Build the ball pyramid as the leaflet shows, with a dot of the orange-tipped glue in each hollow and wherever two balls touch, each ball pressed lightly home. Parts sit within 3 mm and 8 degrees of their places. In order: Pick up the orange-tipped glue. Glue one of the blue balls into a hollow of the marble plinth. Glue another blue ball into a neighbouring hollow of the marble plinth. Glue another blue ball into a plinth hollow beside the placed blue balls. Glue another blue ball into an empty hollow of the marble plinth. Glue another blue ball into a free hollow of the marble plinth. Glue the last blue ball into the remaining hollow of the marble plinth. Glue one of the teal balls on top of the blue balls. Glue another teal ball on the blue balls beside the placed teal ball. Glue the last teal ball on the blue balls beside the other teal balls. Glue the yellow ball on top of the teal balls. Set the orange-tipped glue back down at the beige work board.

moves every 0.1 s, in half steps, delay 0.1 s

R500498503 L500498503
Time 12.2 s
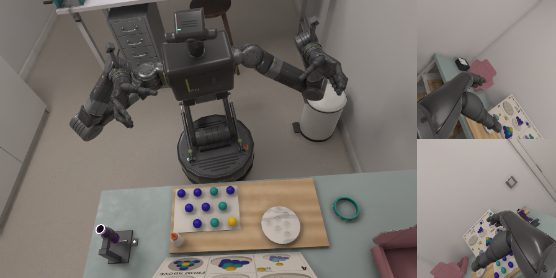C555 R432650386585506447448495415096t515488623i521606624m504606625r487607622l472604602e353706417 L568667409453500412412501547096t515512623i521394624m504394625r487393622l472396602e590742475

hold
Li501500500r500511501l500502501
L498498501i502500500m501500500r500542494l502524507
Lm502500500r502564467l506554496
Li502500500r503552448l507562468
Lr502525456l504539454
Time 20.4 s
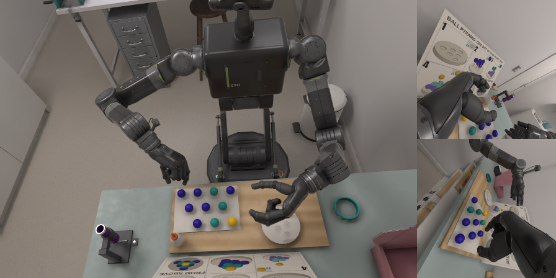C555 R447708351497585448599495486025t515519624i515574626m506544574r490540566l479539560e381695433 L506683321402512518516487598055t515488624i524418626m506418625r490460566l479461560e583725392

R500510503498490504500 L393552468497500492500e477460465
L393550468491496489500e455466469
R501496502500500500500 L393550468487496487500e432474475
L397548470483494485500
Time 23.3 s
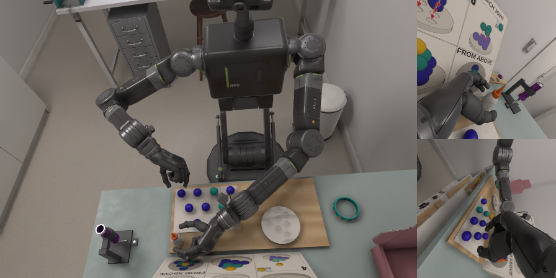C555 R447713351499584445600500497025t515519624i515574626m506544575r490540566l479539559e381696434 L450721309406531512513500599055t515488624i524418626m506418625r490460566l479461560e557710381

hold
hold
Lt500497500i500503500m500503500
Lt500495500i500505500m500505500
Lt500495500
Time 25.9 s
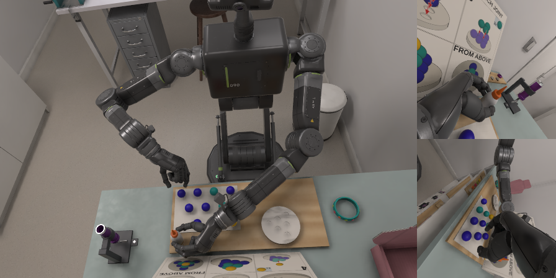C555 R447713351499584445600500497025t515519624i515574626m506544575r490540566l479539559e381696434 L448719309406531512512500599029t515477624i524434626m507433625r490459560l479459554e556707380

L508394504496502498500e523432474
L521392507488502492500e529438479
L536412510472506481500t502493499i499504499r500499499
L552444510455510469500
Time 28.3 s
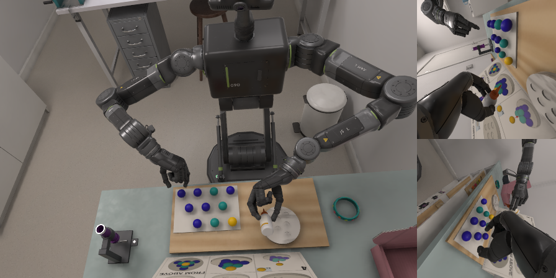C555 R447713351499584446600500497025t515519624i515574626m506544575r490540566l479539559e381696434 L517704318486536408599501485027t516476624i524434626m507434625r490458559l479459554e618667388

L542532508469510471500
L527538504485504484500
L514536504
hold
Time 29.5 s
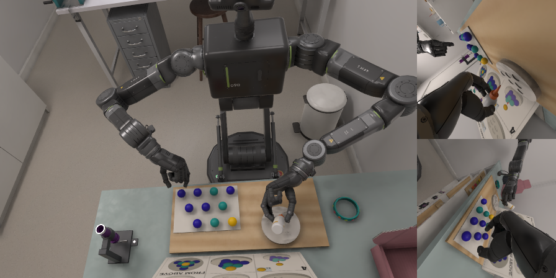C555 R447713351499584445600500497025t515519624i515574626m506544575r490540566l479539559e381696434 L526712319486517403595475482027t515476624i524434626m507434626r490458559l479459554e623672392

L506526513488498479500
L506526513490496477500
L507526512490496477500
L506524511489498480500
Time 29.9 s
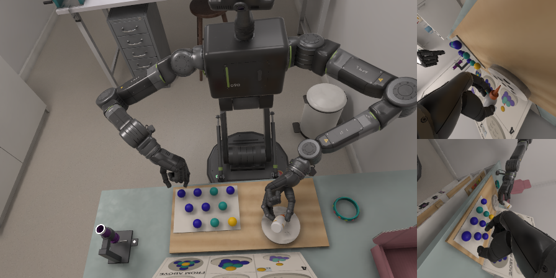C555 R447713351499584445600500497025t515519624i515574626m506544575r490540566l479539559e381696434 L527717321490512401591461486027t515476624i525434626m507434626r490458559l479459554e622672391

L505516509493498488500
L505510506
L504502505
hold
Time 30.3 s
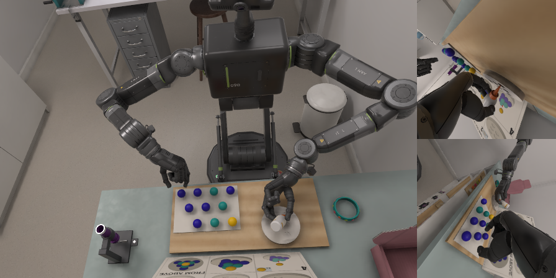C555 R447713351499584445600500497025t515519624i515574626m506544575r490540566l479539559e381696434 L528720322491508401588454488027t515476624i525434626m507434626r490458559l479459554e620673390

hold
hold
L496486495
L487478490
L467480481
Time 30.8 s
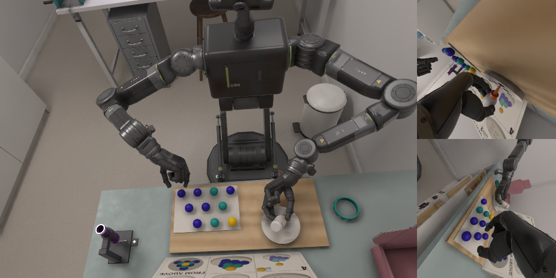C555 R447713351499584445600500497025t515519624i515574626m506544575r490540566l479539559e381696434 L527719321491508401588454488027t515476624i525434626m507434626r490458559l479459554e620672390

L454494478
R501498502 L463508486
L483516498e483508488
L501514507
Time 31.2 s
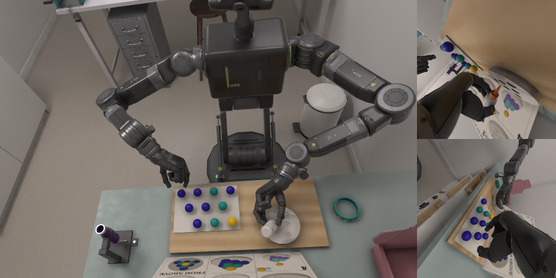C555 R446713351499584446600500497025t515519624i515574626m506544575r490540566l479539559e381696434 L520719318492509401588454488027t515476624i525434626m507434626r490458559l479459554e614671385

L506506508
L505504506
L502500503t502494499
hold
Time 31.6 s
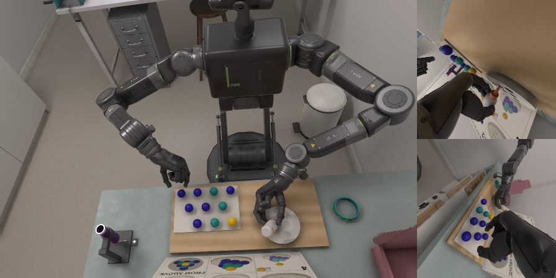C555 R447713351499584445600500497025t515519624i515574626m506544575r490540566l479539559e381695434 L521720319491508401588454488027t515476624i525434626m507434626r490458559l479459554e613672385

hold
hold
L498486497
L487476490
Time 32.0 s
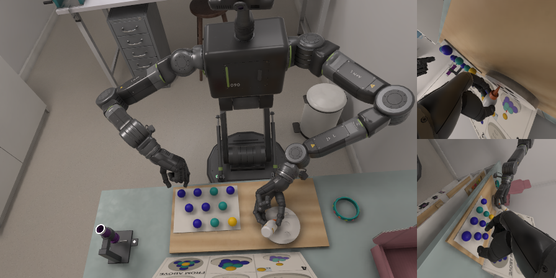C555 R447713351499584445600500497025t515519624i515574626m506544575r490540566l479539559e381695434 L521720319491509401588454488027t515476624i525434626m507434626r490458559l479459554e613673385

L467478481
L454492478
L465506485
L484514500
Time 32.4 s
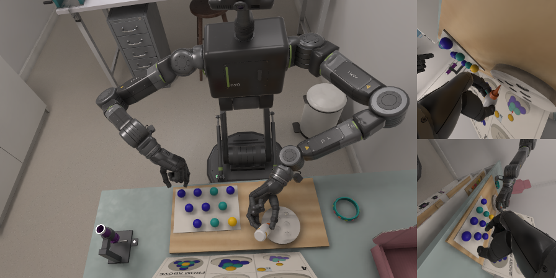C555 R447713351499584445600500497025t515519624i515574626m506544575r490540566l479539559e381695434 L514718315491509401588454488027t516476624i525434626m507434626r490458559l479459554e608670382

L501514507
L506508508
hold
L502498503500502500500
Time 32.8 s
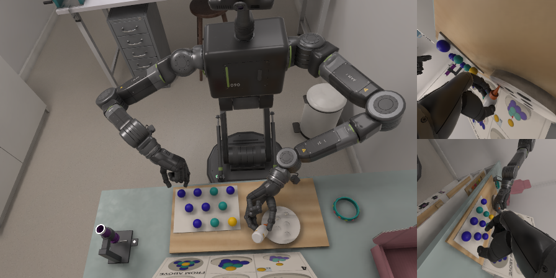C555 R447713351499584445600500497025t515519624i515574626m506544575r490540566l479539559e381695434 L513721315492509401588454489027t516476624i525434626m507434626r490458559l479459554e606673381

hold
hold
L502498503
hold
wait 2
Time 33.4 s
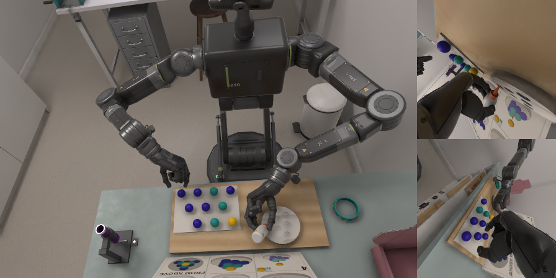C555 R447713351499584445600500497025t515519624i515574626m506544575r490540566l479539559e381695434 L513721315491509401588454488027t516476624i525434626m507434626r490458559l479459554e607673381

L502500503
hold
L502498503
hold
hold
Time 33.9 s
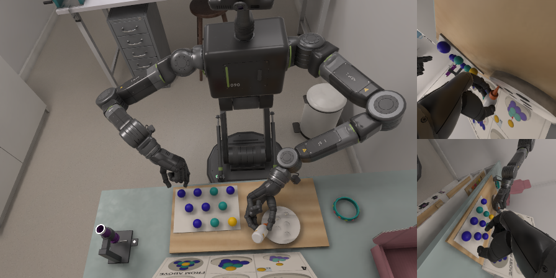C555 R447713351499584445600500497025t515519624i515574626m506544575r490540566l479539559e381695434 L513721316491509401588454488027t516476624i525434626m507434626r490458559l479459554e607673381

L501486494
L503476488500498500500
L517478473
L534492465
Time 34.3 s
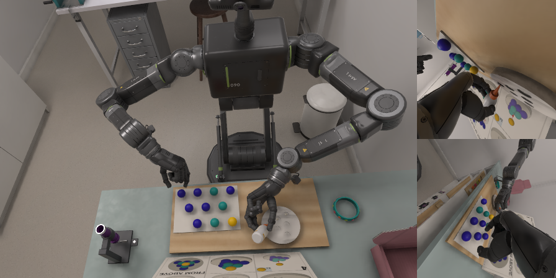C555 R447713351499584445600500497025t515519624i515574626m506544575r490540566l479539559e381695434 L513719314491509401588454488027t516476624i525434626m507434626r490458559l479459554e607671381

L537506476
L529514492
L515514506
L508508507
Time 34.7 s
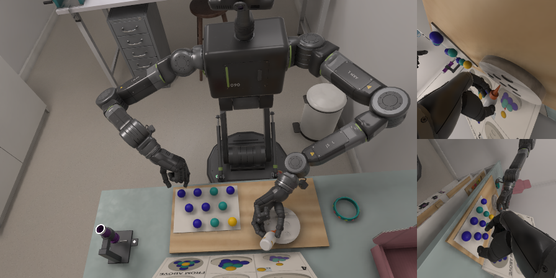C555 R447713351499584445600500497025t515519624i515574626m506544575r490540566l479539559e381695434 L519719310491509401588454488027t516476624i525434626m507434626r490458559l479459554e610672383

hold
hold
L502498503
hold
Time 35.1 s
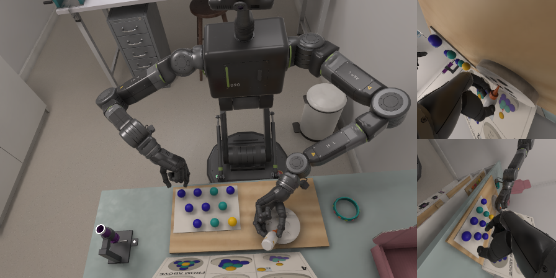C555 R447713351499584445600500497025t515519624i515574626m506544575r490540566l479539559e381695434 L520721310491509401588454488027t516476624i525434626m507434626r490458559l479459554e610673383

hold
L502486496
L503478488
L518478475
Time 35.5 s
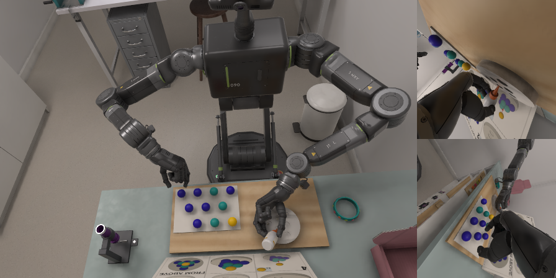C555 R447713351499584445600500497025t515519624i515574626m506544575r490540566l479539559e381695434 L520720310492509401588454488027t516476624i525434626m507434626r490458559l479459554e610672383

L533492468
L540506476
L527514496
L515512506
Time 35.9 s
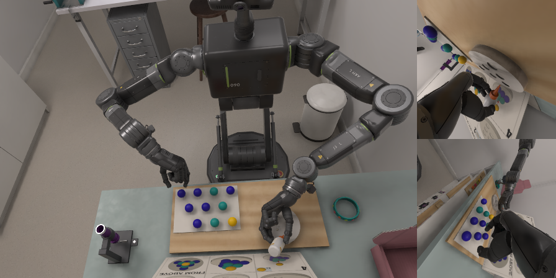C555 R447713351499584445600500497025t515519624i515574626m506544575r490540566l479539559e381695434 L525719305492509401588454488027t516476624i525434626m507434626r490458559l479459554e612671384

L506506508
L504502505
L502500503499500498500
hold
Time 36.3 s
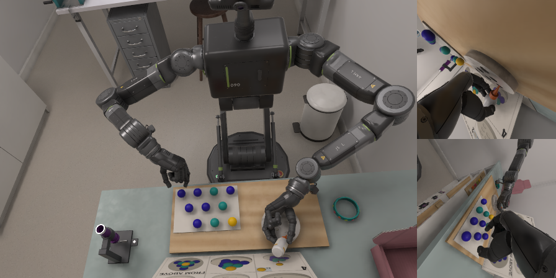C555 R447713351499584445600500497025t515519624i515574626m506544575r490540566l479539559e381695434 L526721305491509401588454488027t516476624i525434626m507434626r490458559l479459554e614673385

hold
hold
Lt500494499i498505499m500501499
hold
L501498502
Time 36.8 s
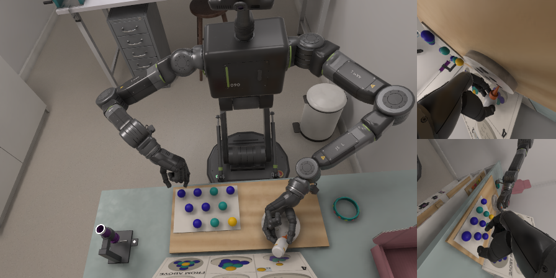C555 R447713351499584445600500497025t515519624i515574626m506544575r490540566l479539559e381695434 L527721305492508401587453489027t515476624i524434626m507434625r490458559l479459554e614673385

hold
hold
L498486501
L497478502501500502500
L498478520e505480503
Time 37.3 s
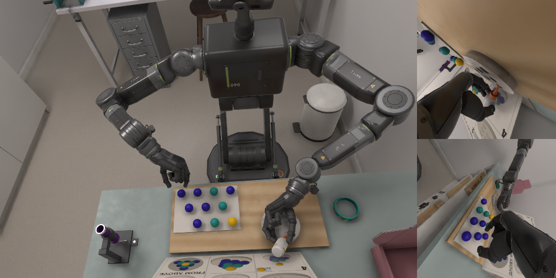C555 R447713351499584445600500497025t515519624i515574626m506544575r490540566l479539559e381695434 L526720305492509401588453488027t515476624i523434626m507434625r490458559l479459554e613673385

L502490537e516490510
L507506541e517504512
L511514532498500501500e517516512
L509514521
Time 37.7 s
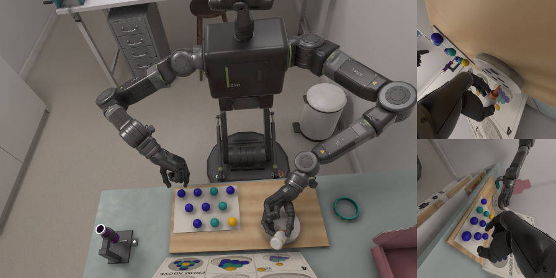C555 R447713351499584445600500497025t515519624i515574626m506544575r490540566l479539559e381695434 L526718310491509401588454488027t515476624i523434626m507434625r490458559l479459554e615670386

L507510512
hold
hold
hold
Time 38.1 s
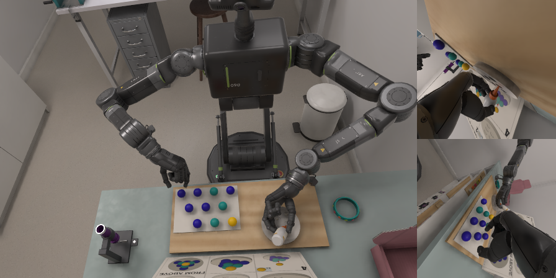C555 R447713351499584445600500497025t515519624i515574626m506544575r490540566l479539559e381696434 L527721313491509401588454488027t515476624i523434626m507434625r490458559l479459554e617673388

R501524502 L502480503
R502550499 L505462503
R500562500 L525446506496498501500
R500556500 L552444510493496501500
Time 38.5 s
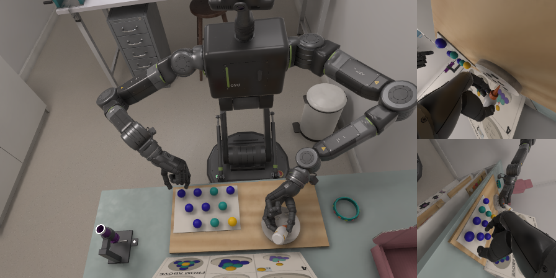C555 R447717351499584446600500497025t515519624i515574626m506544575r490540566l479539559e381697435 L528718313491508401588454488027t515476624i523434626m507434625r490458559l479459554e618670388

R501544502 L581446515488494502500
R502532503 L599450518487494503500
R502518503 L607452519484492502500
R501510502t500502500i500496500 L607454519484492502500
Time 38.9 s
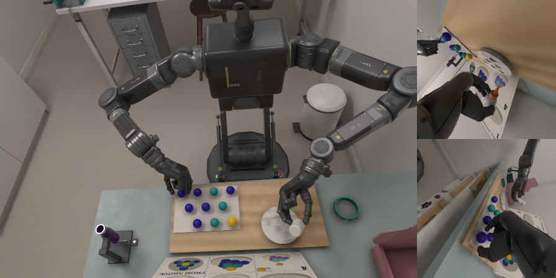C555 R447727351499584445600500497025t515519624i515574626m506544575r490540566l479539559e381699437 L541708316494502400589454494027t515476624i523434626m507434625r490458559l479459554e628667398

Rt500505500i500494500 L595460516486492501500
Ri500494500 L585464514488494502500
Rt500504500i500494500 L566470512491496502500
Rt500504500i500494500 L550478509493496501500
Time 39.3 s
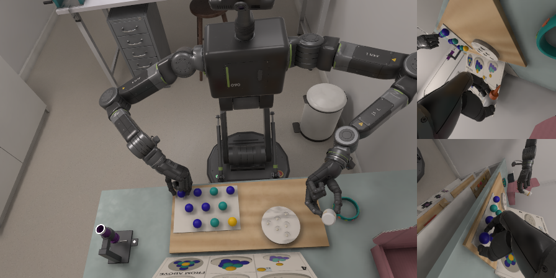C555 R447728351499584445600500497019t515523624i515570626m506544575r490540566l479539559e381700438 L560699319499493400589455503027t515476624i523434626m507434625r490458559l479459554e640669414

Ri500494499 L527488504
Rt500501500i500497499 L510494503497498500500
Rt500505499i500493498m500500499r500500499l500500499
Rt501509498i502490497m500500497r500500497l500500497
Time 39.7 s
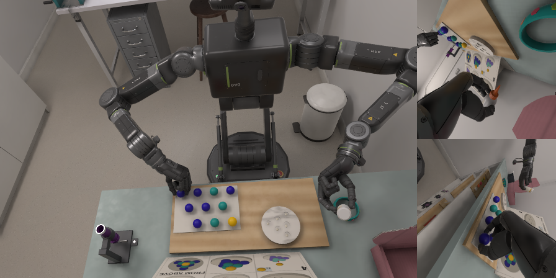C555 R447728351499584445600500497016t515524625i515566626m507544575r490540566l479539559e381699438 L567697320501490401589456506027t515476624i523434626m507434625r490458559l479459554e643670420

Rt501512497i502488497 L500498500
Rm500500497r500500497 L500498500
Ri501488497m500500497r500500497l501501497
Rm500500497
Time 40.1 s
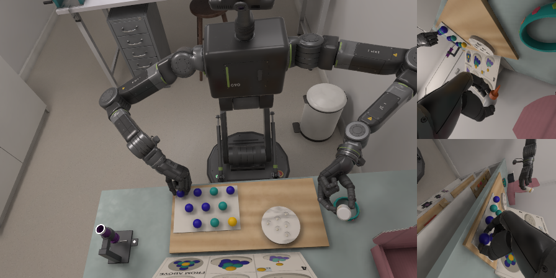C555 R447728351499584445600500497014t515525624i516565625m507544572r490540563l479539557e381699438 L567697320501489401589456506027t515476624i523434626m507434625r490458559l479459554e643670420

Rm500500497r500500497
Rm500500497r500500497l500500498
L498498501
Rm500500497r500501497l500500498
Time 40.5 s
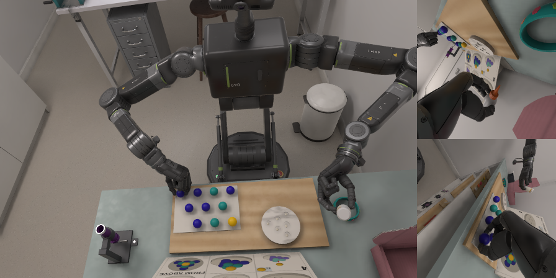C555 R447728351499584445600500497015t515525624i515565625m507544568r490540560l479540554e381699438 L567697320501489401589456506027t515476624i523434626m507434625r490458559l479459554e643670420

hold
Rm500500497l500501499 L500498500
hold
Rm500501498r499501499l500501499 L492502499
L476508496503502500500e490488477
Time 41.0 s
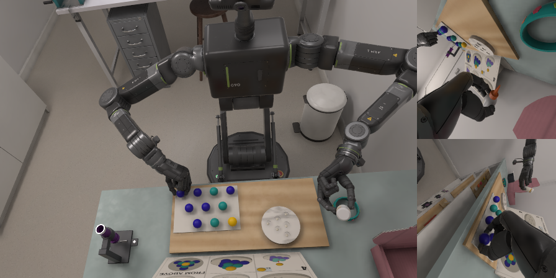C555 R447728351499584445600500497015t515525624i515565625m507544564r490541557l478541552e381699438 L567697319501489401589456506027t515476624i523434626m507434625r490458559l479459554e643670419

L454514491506504498500e478484456
Rt500512497r500501499 L433518487508504497500e467482439
L417528482509504495500
L403532480511506494500
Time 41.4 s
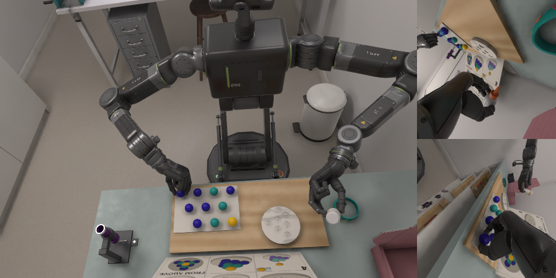C555 R447728351498584445600500497015t515525624i515565625m507545563r490542556l478541551e381700438 L559700318499493400589454503027t515476624i523434626m507434625r490458559l479459554e639668412

L394536480512506493500
L391534479513506494500
L398534481512506496500
L414532485511506494500
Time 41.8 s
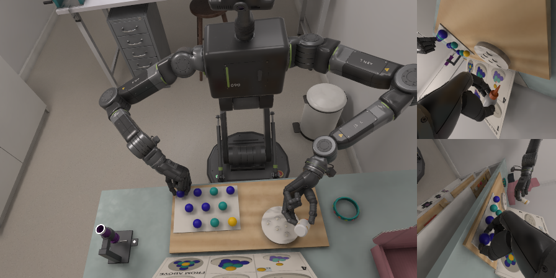C555 R447728351498584445600500497015t515525624i515565625m507545563r490543556l478541551e381700438 L538707313495501400587451496027t515476624i523434626m507434625r490458559l479459554e625665395

L436532487508506497500
L461532493e462510472
L483528498e482514487
Le493508495
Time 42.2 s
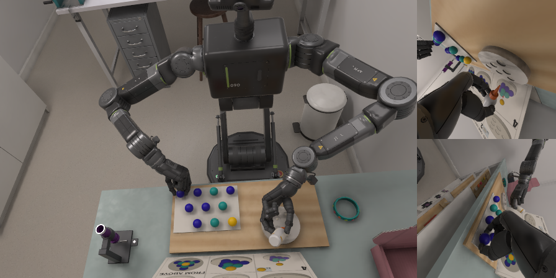C555 R447728351499584445600500497015t515526624i515565625m507545563r490543556l478541551e381700438 L524714310492506400586449490027t515476624i523434626m507434625r490458559l479459554e613666385

L501500502500500500500
hold
hold
hold
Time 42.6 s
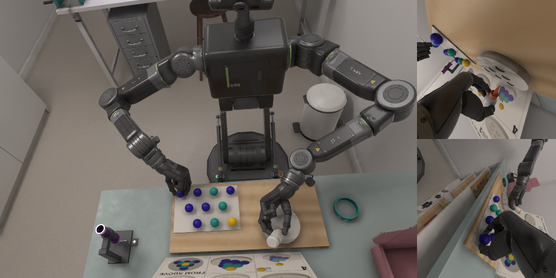C555 R447728351499584445600500497015t514526624i515565625m507545563r490543556l478541551e381699438 L524716310492506401586449490027t515476624i523434626m507434625r490458559l479459554e612667384

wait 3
L502496503
hold
L502496503
hold
hold
L507506509
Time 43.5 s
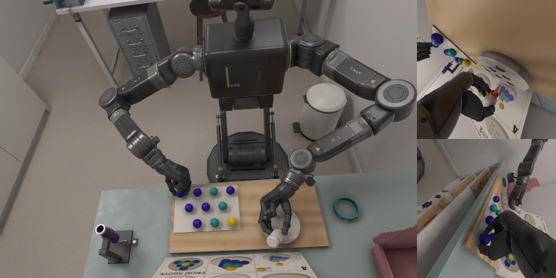C555 R447728351499584445600500497015t514526624i515565625m507545563r490543556l478541551e381700438 L524716310492507401586449490027t515476624i523434626m507434625r490458559l479459554e612667384

L512514516499500498500
L517520518
L514518517
L511514514
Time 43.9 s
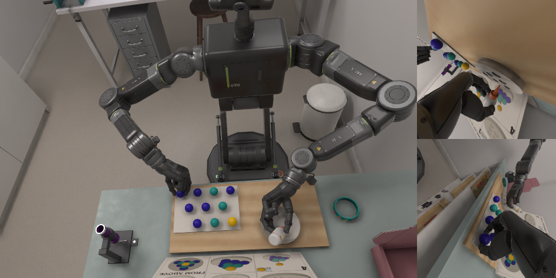C555 R447728351499584445600500497015t514526624i515565625m507545563r490543556l478541551e381700438 L526719313492506401585448490027t515476624i523434626m507434625r490458559l479459554e614669385

Rt502511498l500501500 L507508509
L504502505
hold
hold
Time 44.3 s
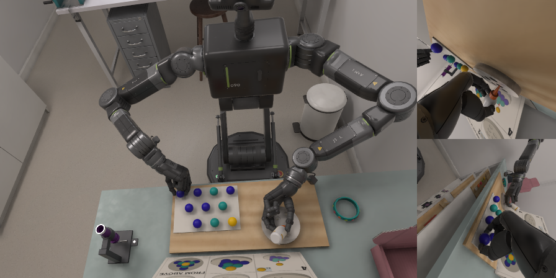C555 R447728351499584445600500497015t515525624i515565625m507545563r490543556l478542551e381700438 L527721314492506401585449490027t515476624i523434626m507434625r490458559l479459554e616671386

hold
L497480502
L487466503
L463464504
L439482507
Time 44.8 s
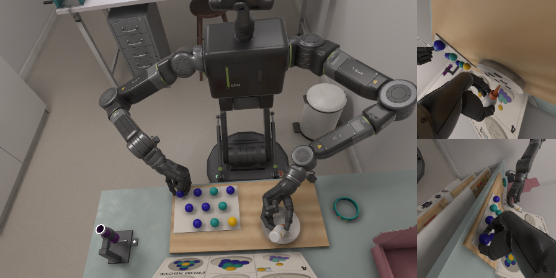C555 R447728351499584445600500497015t515525624i515565625m507545563r490543556l478542551e381699438 L525717314492506401585449490027t515476624i523434626m507434625r490458559l479459554e615669386

L437494507
L449500507
L474500506
hold
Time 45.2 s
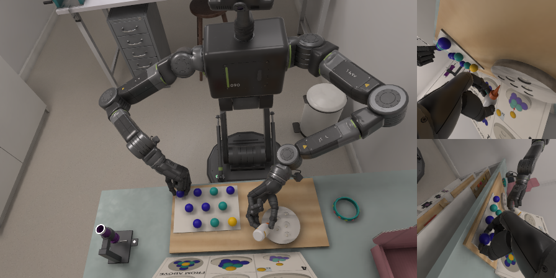C555 R446728351499584445600500497015t515525624i515565625m507545563r490543556l478542551e381700438 L514716315492506401585448490027t515476624i523434626m507434625r490458559l479459554e606667381

hold
hold
L522496493
L542496482
L555496476
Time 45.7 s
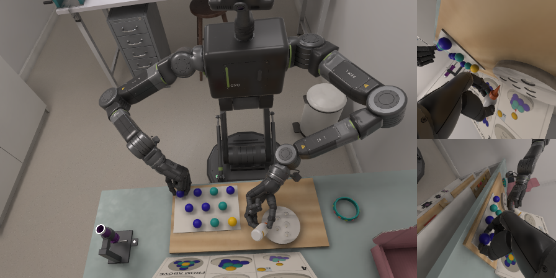C555 R446728351499584445600500497015t515525624i515565625m507545563r490543556l478542551e381699438 L514716315492506401585449490027t515476624i523434626m507434625r490458559l479459554e606668381

L552496479
L533498487
L516498495
hold
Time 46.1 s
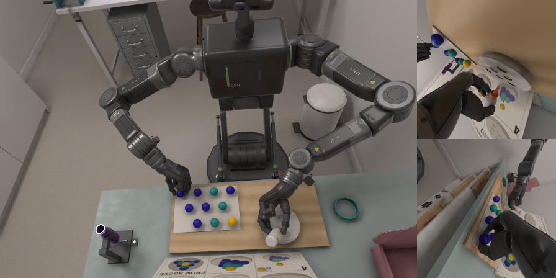C555 R447728351499584445600500497015t515525624i515565625m507545563r490543556l478542551e381699438 L523716310492506400585449490027t515476624i523434626m507434625r490458559l479459554e612668384

hold
hold
L506506508
L511514514
